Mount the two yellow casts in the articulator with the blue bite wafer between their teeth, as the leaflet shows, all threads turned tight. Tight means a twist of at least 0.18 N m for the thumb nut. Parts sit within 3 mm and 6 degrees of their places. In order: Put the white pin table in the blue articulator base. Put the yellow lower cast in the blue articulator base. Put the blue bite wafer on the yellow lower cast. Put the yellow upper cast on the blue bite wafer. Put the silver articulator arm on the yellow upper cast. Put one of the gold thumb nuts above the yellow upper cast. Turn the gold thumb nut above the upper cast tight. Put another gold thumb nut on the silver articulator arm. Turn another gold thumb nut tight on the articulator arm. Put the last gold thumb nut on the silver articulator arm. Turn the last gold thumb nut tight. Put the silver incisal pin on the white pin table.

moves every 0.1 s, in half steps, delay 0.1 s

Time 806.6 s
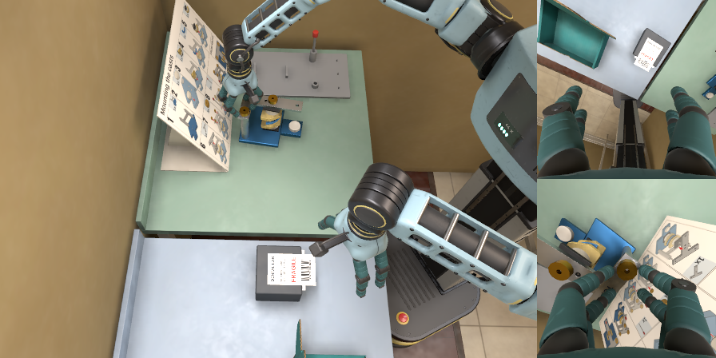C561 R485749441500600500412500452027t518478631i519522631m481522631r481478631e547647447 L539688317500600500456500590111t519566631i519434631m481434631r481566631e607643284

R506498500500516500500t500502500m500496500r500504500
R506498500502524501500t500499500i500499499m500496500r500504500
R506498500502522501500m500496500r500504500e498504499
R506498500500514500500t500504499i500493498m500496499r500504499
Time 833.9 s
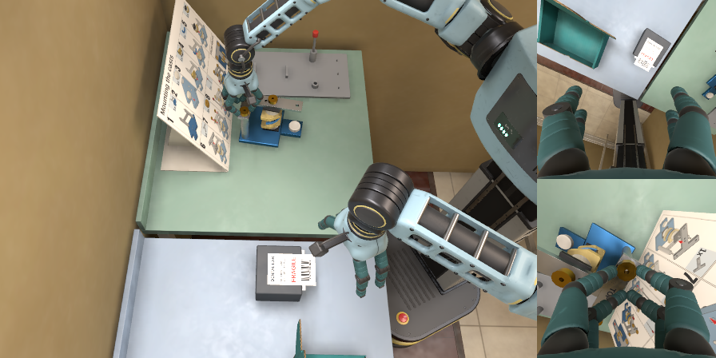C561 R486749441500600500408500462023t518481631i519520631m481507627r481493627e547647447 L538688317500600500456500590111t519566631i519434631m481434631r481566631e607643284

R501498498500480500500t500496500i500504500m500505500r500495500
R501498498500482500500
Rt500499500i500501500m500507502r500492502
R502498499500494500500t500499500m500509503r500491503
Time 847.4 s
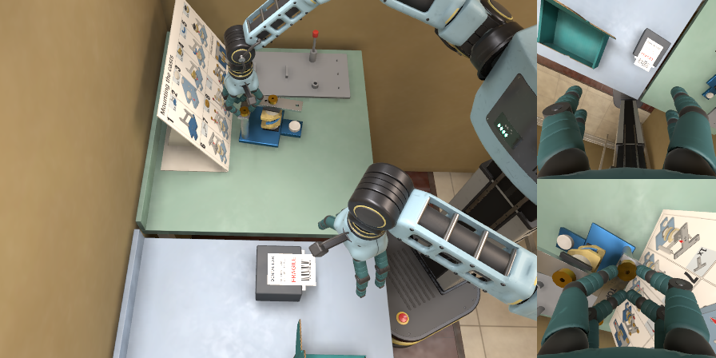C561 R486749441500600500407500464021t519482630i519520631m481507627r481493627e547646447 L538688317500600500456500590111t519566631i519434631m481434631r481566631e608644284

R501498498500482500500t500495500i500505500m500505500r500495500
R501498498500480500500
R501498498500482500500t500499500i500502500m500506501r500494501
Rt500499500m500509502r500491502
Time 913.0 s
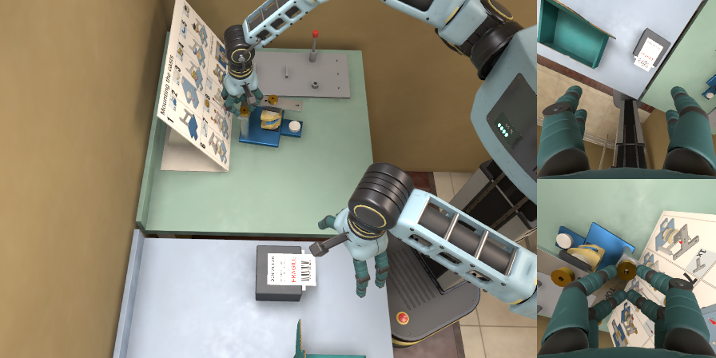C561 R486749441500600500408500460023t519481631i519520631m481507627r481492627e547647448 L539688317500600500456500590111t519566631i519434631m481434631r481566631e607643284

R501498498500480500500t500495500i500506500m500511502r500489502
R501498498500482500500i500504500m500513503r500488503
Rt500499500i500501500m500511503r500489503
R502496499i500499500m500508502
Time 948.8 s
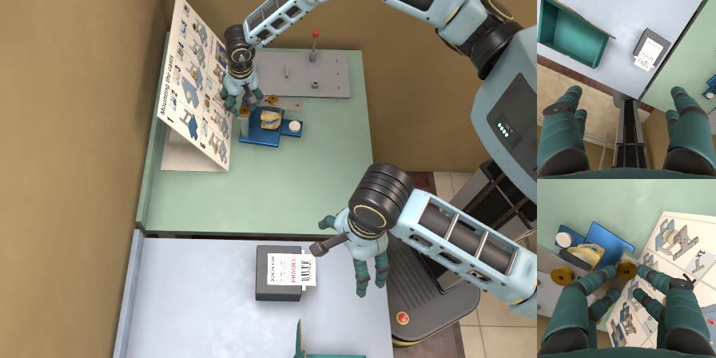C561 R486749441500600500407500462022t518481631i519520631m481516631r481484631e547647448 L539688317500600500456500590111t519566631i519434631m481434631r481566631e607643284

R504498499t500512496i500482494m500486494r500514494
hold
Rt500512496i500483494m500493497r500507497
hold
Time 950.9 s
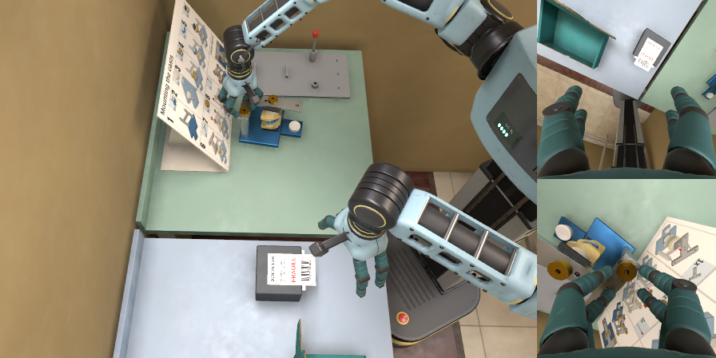C561 R485749441500600500413500450031t518476631i519524631m481523631r481476631e547648448 L539688317500600500456500590111t519566631i519434631m481434631r481566631e607643284

R504498499500506500500
R506498502500516500500i500495500
R508496502500524500500t500505500i500495500m500495500r500506500
R508496500500522500500t500501500i500498500m500499500r500502500
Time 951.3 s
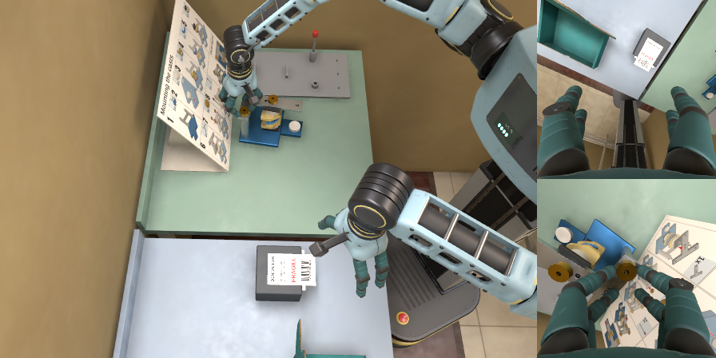C561 R486749441500600500411500455024t518480631i519520631m481519631r481482631e547647448 L539688317500600500456500590111t519566631i519434631m481434631r481566631e607643284

R506498500500514500500t500504498i500492497m500494498r500507497
R504498499t500508497i500486495m500489496r500512495
Rt500510496i500483493m500486494r500514494
hold
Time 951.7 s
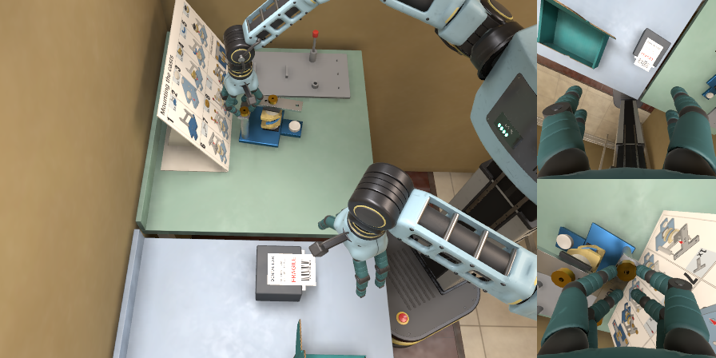C561 R486749441500600500407500463020t518482630i519519631m481509628r481492628e547647448 L538688317500600500456500590111t519566631i519434631m481434631r481566631e607643284

Rt500511497i500483494m500492497r500507497
hold
Rm500495498
hold
Rt500508497i500487495m500496498r500504498
Rt500503499i500495498m500499499r500501499
R502498499500496500500t500499500i500501500m500501500r500499500
R502498499500490500500t500497500i500503500m500503500r500497500
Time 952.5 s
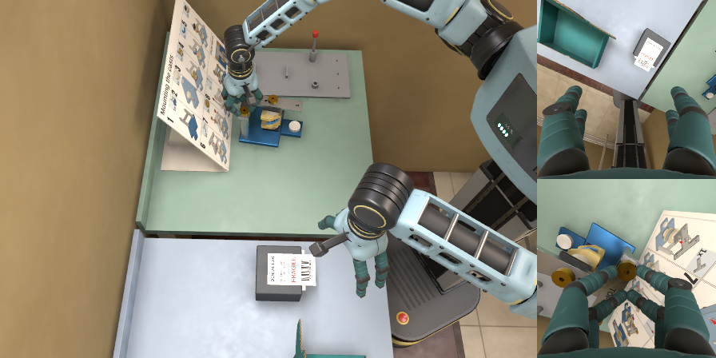C561 R486749441500600500407500463021t518482631i519519631m481507627r481494627e547647448 L539688317500600500456500590111t519566631i519434631m481434631r481566631e607643284

R501498498500482500500t500495500i500505500m500505501r500495501
R501496498500480500500t500494500i500506500m500511502r500488502
R501496498499480502500t500497500i500504500m500512503r500487503
Ri500501500m500511503r500488503
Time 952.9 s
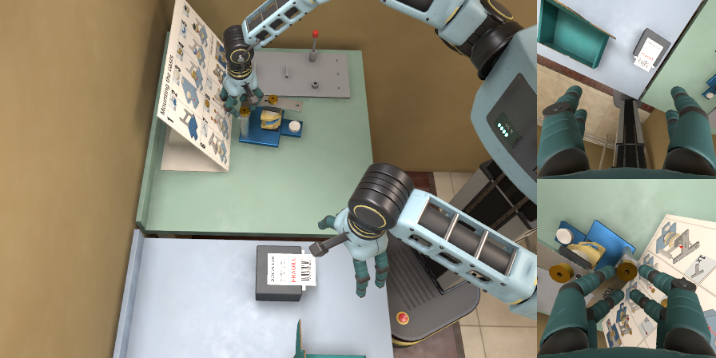C561 R486749441500600500412500453033t518476631i519525631m481516629r481485629e547647448 L538688317500600500456500590111t519566631i519434631m481434631r481566631e607643284

Ri500499500
R503498497500498500500m500504501
Rr500497501
Rm500502500
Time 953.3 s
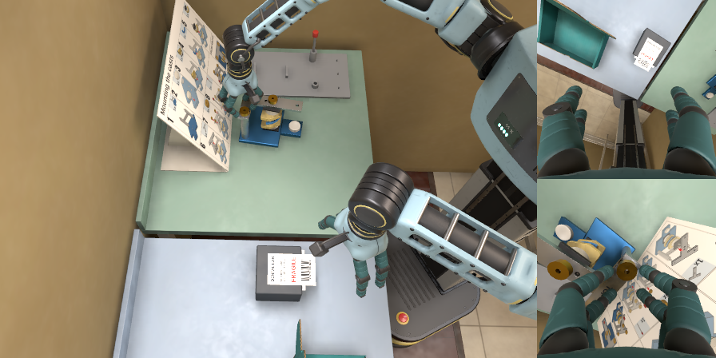C561 R485749441500600500413500450032t518476631i519524631m481522631r481478631e547648448 L539688317500600500456500590111t519566631i519434631m481434631r481566631e607643284

hold
hold
R504496501500504500500t500505500i500495500m500495500r500505500
R506496502500508500500m500495500
R506496502502516501500i500495500r500505500
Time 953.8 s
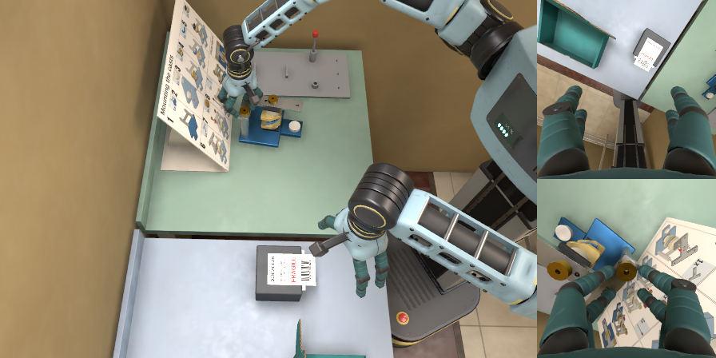C561 R485749441500600500412500452025t518479631i519521631m481521631r481479631e547648448 L539688317500600500456500590111t519566631i519434631m481434631r481566631e607643284

R508498500502524501500t500505500i500495500m500495500r500505500e500502500
R506498500500522500500t500499500i500499500m500496500r500505500e498504499
R506498500500516500500t500501500i500498499m500499500r500501500
Rt500505498i500491497m500495498r500506497
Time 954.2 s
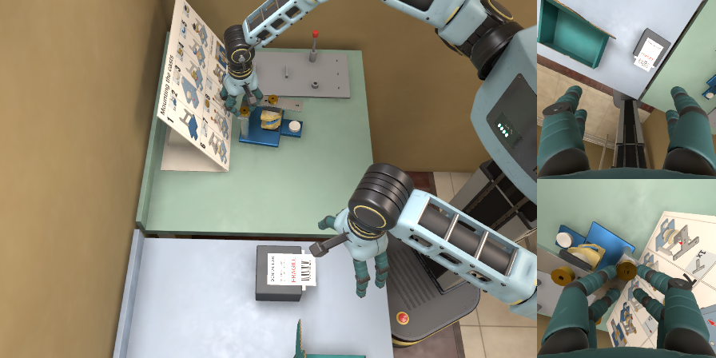C561 R486748441500600500408500462023t518480631i519520632m481517631r481484631e548647448 L539688317500600500456500590111t519566631i519434631m481434631r481566631e607644284

Rt500509497i500485495m500489496r500511495
Rt500511496i500482493m500486494r500514494
hold
Rt500511496m500493497
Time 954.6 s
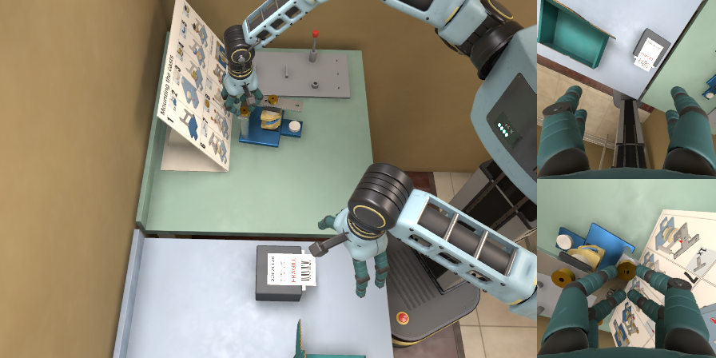C561 R486749441500600500407500464019t518482630i519518631m481507627r481494627e547647448 L538688317500600500456500590111t519566631i519434631m481434631r481566631e607643284

hold
Ri500483494
Rt500508498i500487496m500497499r500504499
R504496499500498500500t500503500i500496499m500499500r500501500
R502496499500494500500t500499500i500501500m500501500r500499500
R502498499500488500500t500497500i500503500m500503500r500497500
R501498498500484500500t500495500i500505500m500505500r500495500
R501498498500482500500t500496500
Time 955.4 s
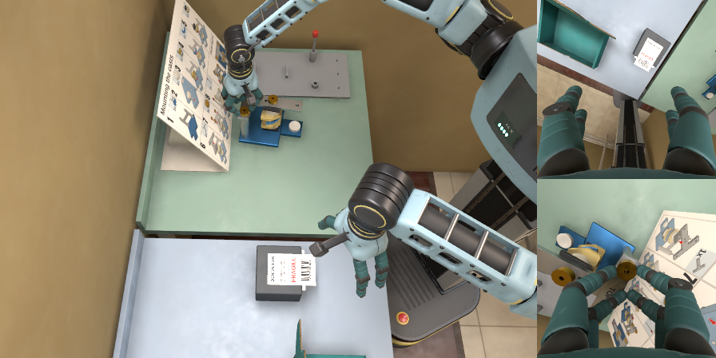C561 R486749441500600500408500460024t518480631i519521631m481509627r481492627e547647448 L539688317500600500456500590111t519566631i519434631m481434631r481566631e607643284

R501498498500482500500t500498500i500502500m500506501r500494501
Rm500509502r500491502
R502496499499494502500m500509503r500490503
Rm500508503r500491503
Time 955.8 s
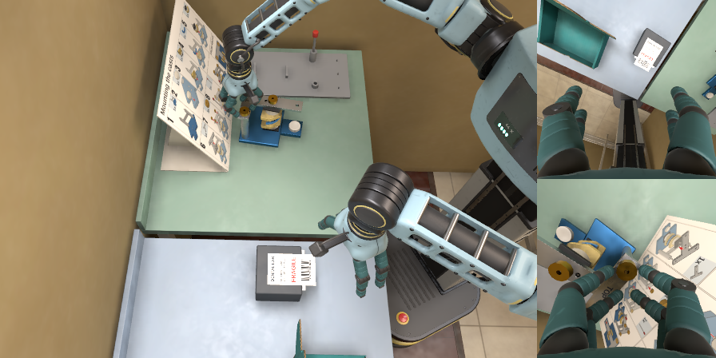C561 R485749441500600500412500452030t518477631i519524631m481516629r481485628e547648449 L538688317500600500456500590111t519566631i519434631m481434631r481566631e607643284

Rt500499500m500506502r500494502
Rr500496501
hold
hold
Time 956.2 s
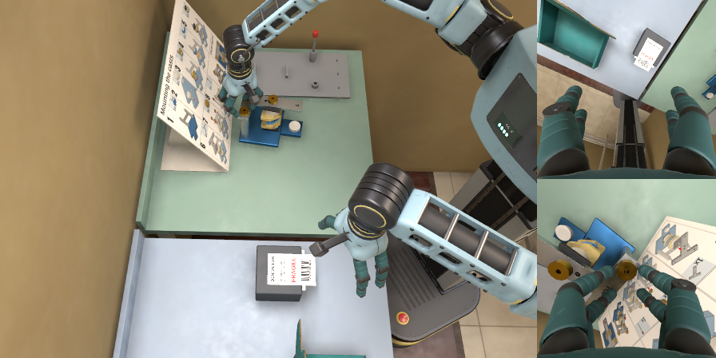C561 R485748441500600500413500451031t518476631i519524631m481523631r481477631e547648449 L539688317500600500456500590111t519566631i519434631m481434631r481566631e607643284

R504498499500502500500t500505500i500494500m500495500r500504500
R504500499500506500500m500495500
R506500500500516500500
R508498500500524500500t500505500i500499499m500495500r500504500
R508498500500520500500t500499500m500496500r500504500
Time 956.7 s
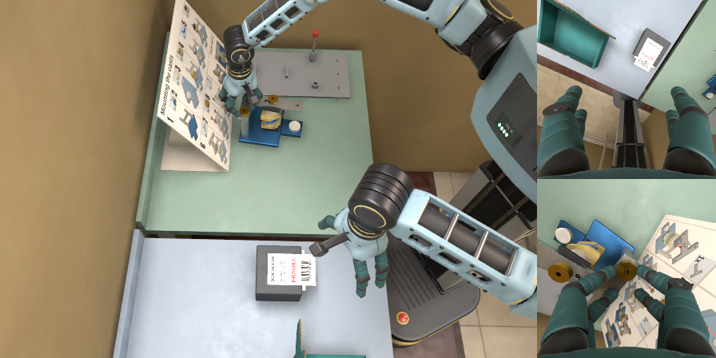C561 R486749441500600500409500458023t518480631i519520632m481518631r481481631e547647448 L539688317500600500456500590111t519566631i519434631m481434631r481566631e607643284

Rt500501500i500498499m500499500r500502500
Rt500504498i500491497m500495498r500505498
Rt500509497i500485496m500490496r500510496
Rt500511496i500481494m500486494r500514494
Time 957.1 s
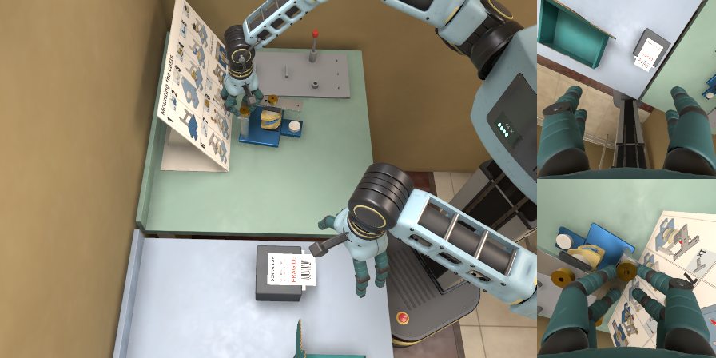C561 R486749441500600500407500462021t518482631i519519631m481513630r481487629e547647448 L538688317500600500456500590111t519566631i519434631m481434631r481566631e607643284

Rr500511496
R504496499t500511497
hold
Ri500482493
Rt500505498i500491497m500498499r500502499
R502498499500498500500t500500499i500499500m500499500r500500499
R502498499500492500500t500497500i500502500m500502500r500498500
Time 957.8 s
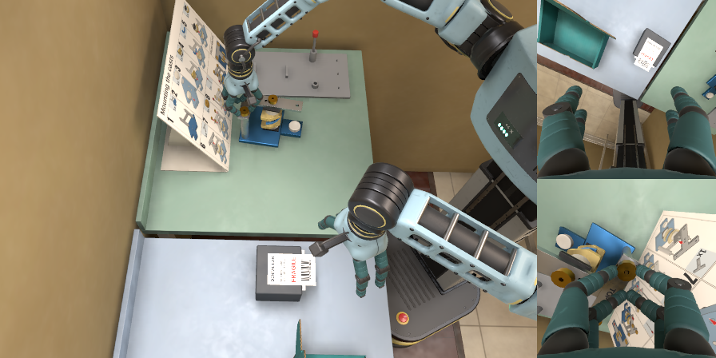C561 R486749441500600500407500462020t518482631i519519631m481506627r481493627e547647448 L538688317500600500456500590111t519566631i519434631m481434631r481566631e608643284

R502498499500486500500t500496500i500504500m500504500r500496500
R501496498500482500500t500495500i500505500m500511502r500490502
R501496498500480500500i500505500m500513503r500488503
R501496498500484500500t500498500i500502500m500512503r500489503
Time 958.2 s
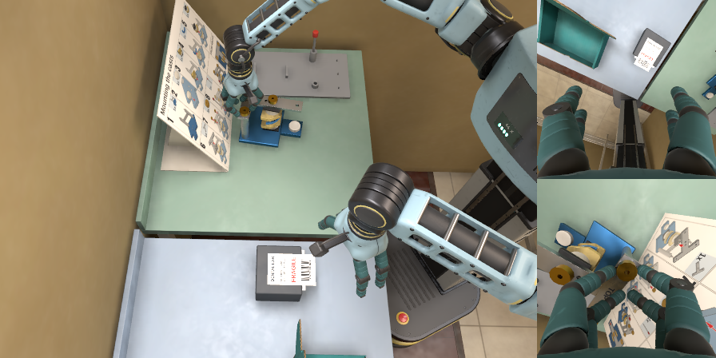C561 R486749441500600500411500455029t518477631i519523631m481512628r481487628e547648449 L539688317500600500456500590111t519566631i519434631m481434631r481566631e607643284

Rm500508502r500492502
R502498499m500505501r500495501
Rm500503501
Rr500498501
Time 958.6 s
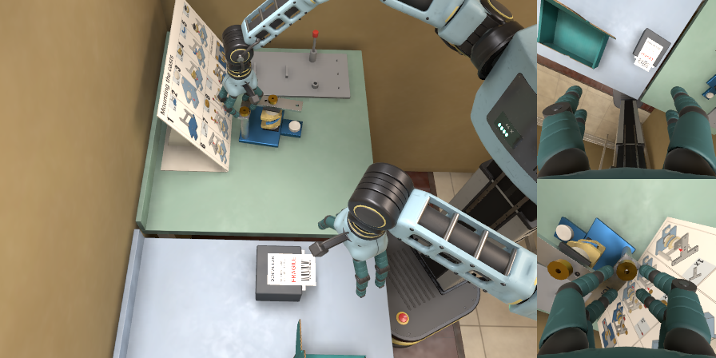C561 R485749441500600500413500450032t518476631i519524631m481522630r481478630e547648449 L539688317500600500456500590111t519566631i519434631m481434631r481566631e607643284

hold
Rm500501500
hold
Rt500509500i500494499m500495500r500505500
R504496499502504501500m500495500
R506496500502510501500t500504500i500494500r500505500
R506496500500522500500t500498500i500498500m500495500r500505500
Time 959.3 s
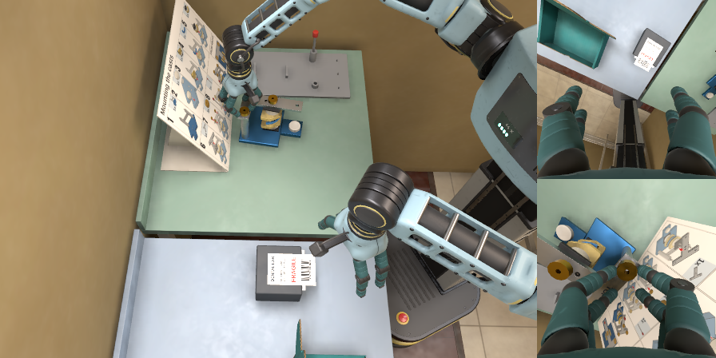C561 R486749441500600500412500452023t518481631i519521631m481519631r481481631e547648448 L539688317500600500456500590111t519566631i519434631m481434631r481566631e607643284

R506498500500524500500i500501500m500495500r500505500
R506498500500518500500t500506498i500494498m500495498r500505498
R506498500500510500500t500510497i500488496m500490496r500510496
Rt500513496i500483494m500487494r500513494
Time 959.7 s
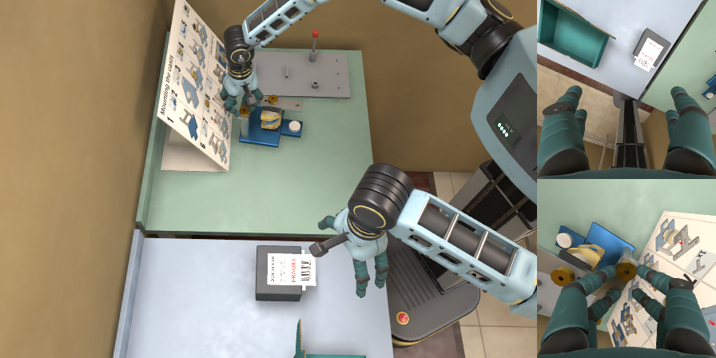C561 R486749441500600500407500462021t518482631i519519631m481513630r481487630e547647448 L538688317500600500456500590111t519566631i519434631m481434631r481566631e607643284

hold
Ri500483494m500493497
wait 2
R502496499500498500500t500506498i500492497m500498499r500502499
R502496499499494502500t500501500i500501500m500501500r500501500
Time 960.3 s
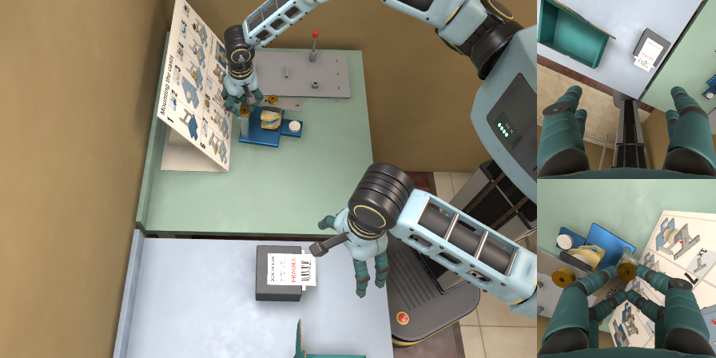C561 R486749441500600500407500463020t518483630i519519631m481506627r481494627e547647448 L538688317500600500456500590111t519566631i519434631m481434631r481566631e607643284

R502496499499488502500t500498500i500502500m500502500r500498500
R501496498500484500500t500496500i500504500m500504500r500496500
R501498498500482500500t500494500i500505500m500509502r500490502
R501498498500482500500t500494500m500512503r500488503
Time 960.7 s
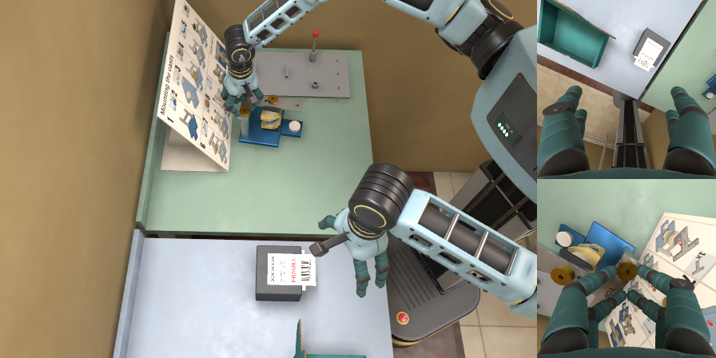C561 R486749441500600500410500457026t518480631i519522631m481509627r481491627e547647448 L539688317500600500456500590111t519566631i519434631m481434631r481566631e607643284

Rt500497500i500501500m500511503r500488503
Rm500509502r500491502
Rt500501500
Rm500504501r500497501
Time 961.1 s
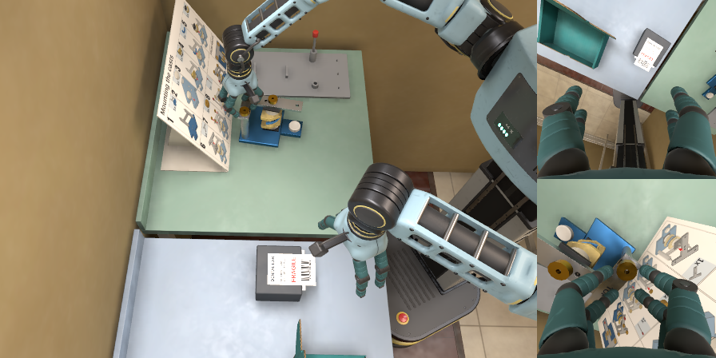C561 R485749441500600500413500451032t518475631i519524631m481521630r481479630e547648449 L539688317500600500456500590111t519566631i519434631m481434631r481566631e607643284

Rr500498501
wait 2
R504498499502502501500t500504500i500495500m500496500r500505500
R504498499502506501500r500505500
R506498500500516500500t500504500i500495500r500505500
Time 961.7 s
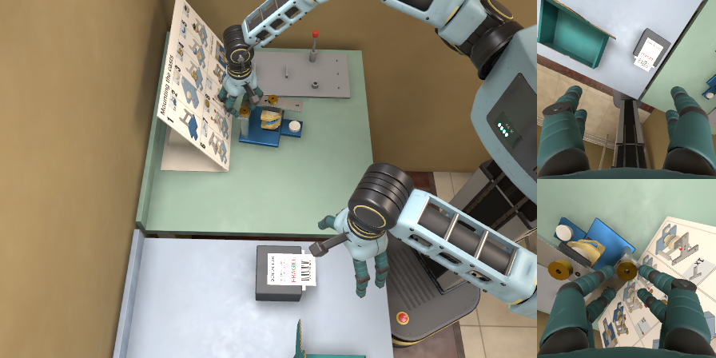C561 R485749441500600500412500452026t518479631i519521631m481521631r481479631e547647448 L539688317500600500456500590111t519566631i519434631m481434631r481566631e607643284

R506498500500524500500t500504500i500495500m500496500r500505500
R506498500500522500500t500504500i500501500m500496500r500505500
R506498500t500499500i500501500
R504498499500506500500t500501500i500498500r500501500
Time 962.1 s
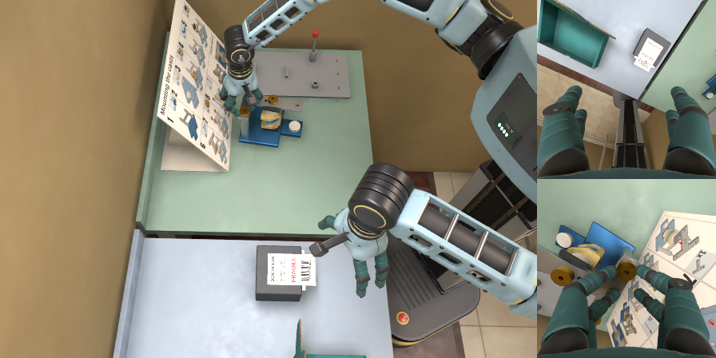C561 R486749441500600500407500462023t518481631i519521631m481517631r481485631e547647448 L539688317500600500456500590111t519566631i519434631m481434631r481566631e607643284

Rt500504499i500491498m500496499r500505498
Rt500509497i500485495m500490496r500511495
Rt500512496i500482493m500486494r500515493
Rr500512495
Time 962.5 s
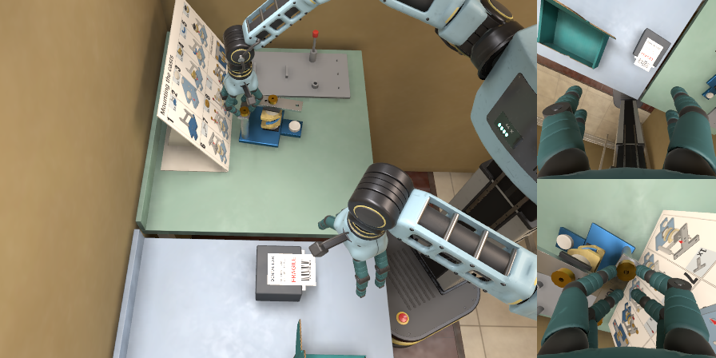C561 R486749441500600500407500463020t518482631i519518631m481509628r481493627e547647448 L538688317500600500456500590111t519566631i519434631m481434631r481566631e607643284

Rm500493497
hold
Rt500508498i500487496m500496499r500504499
R504496499500498500500t500503499i500496498m500499499r500501499
R504496499500494500500t500499500i500501500m500501500r500499500
R502498499500488500500t500497500i500503500m500503500r500497500
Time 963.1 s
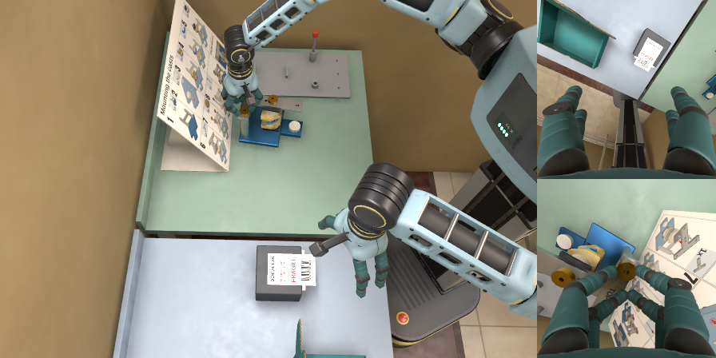C561 R486749441500600500407500463021t518482631i519519631m481508627r481495627e547647448 L539688317500600500456500590111t519566631i519434631m481434631r481566631e607643284

R501498498500484500500t500495500i500504500m500505500r500495500
R501498498500482500500t500494500i500505500m500510502r500488502
R501496498499482502500t500497500m500511503r500486503
Ri500501500m500510503r500488503
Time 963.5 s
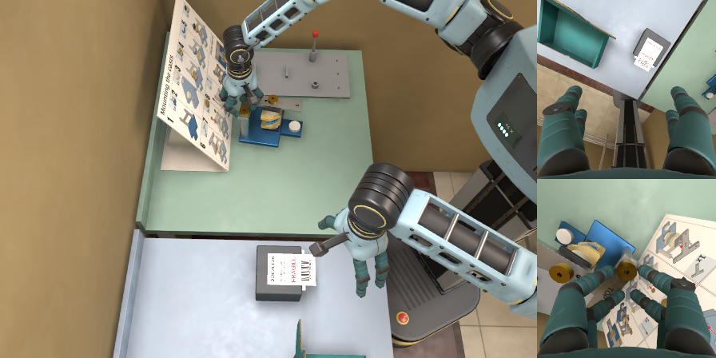C561 R486749441500600500411501454031t518476631i519523631m481514628r481488628e547647448 L539688317500600500456500590111t519566631i519434631m481434631r481566631e607643284

Rm500507502r500492502
R502498499500498500500r500495502
Rr500497501
hold
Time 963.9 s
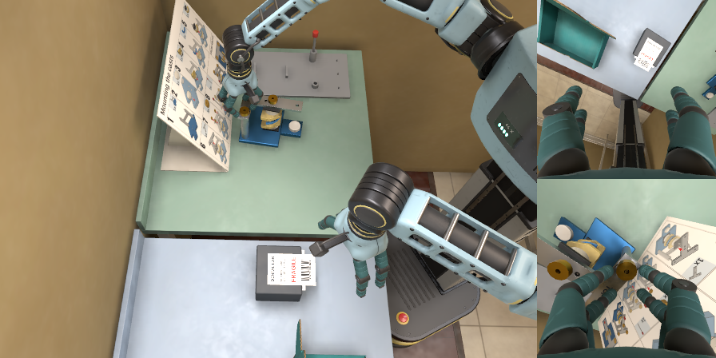C561 R485749441500600500413500451032t518476631i519524631m481523631r481478631e547647448 L539688317500600500456500590111t519566631i519434631m481434631r481566631e607643284

hold
R504498499500502500500t500505500i500495500m500496500r500505500
R506496500500506500500r500505500
R508496500502516501500t500505500i500495500e501502502
R508496500502524501500t500505500i500495500m500496500r500505500e498502499
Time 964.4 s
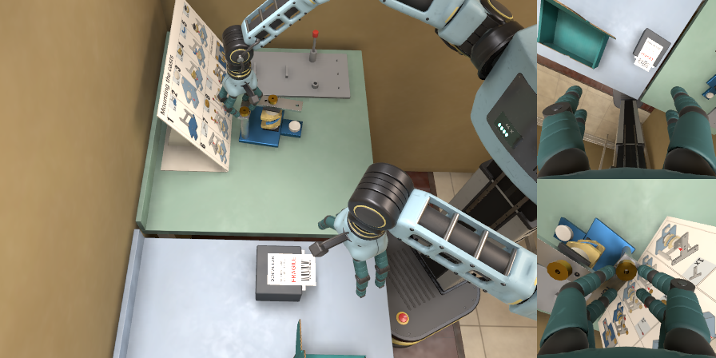C561 R485749441500600500412500452025t518479631i519521631m481521631r481480631e547648448 L539688317500600500456500590111t519566631i519434631m481434631r481566631e607643284

R506498500500522500500t500505500i500500499m500496500r500504500
R506498500500514500500t500499500m500496500
Rt500503499i500494498m500498499r500503499
Rt500507497i500487496m500493497r500508496
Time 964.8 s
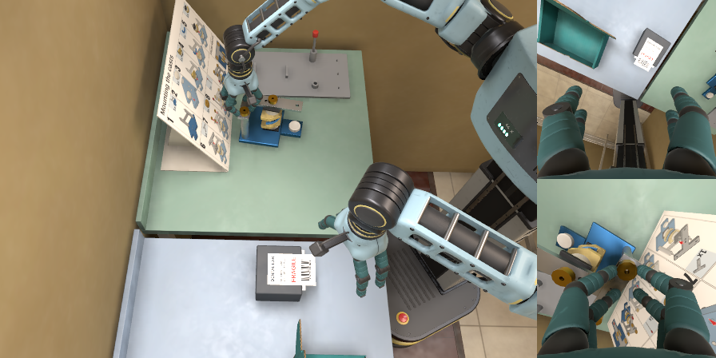C561 R486749441500600500407500463023t518481631i519521631m481516631r481484631e547647449 L539688317500600500456500590111t519566631i519434631m481434631r481566631e607643284

Rt500511496i500481494m500487495r500514494
Rt500511496m500488495
Rt500511496
Ri500483494
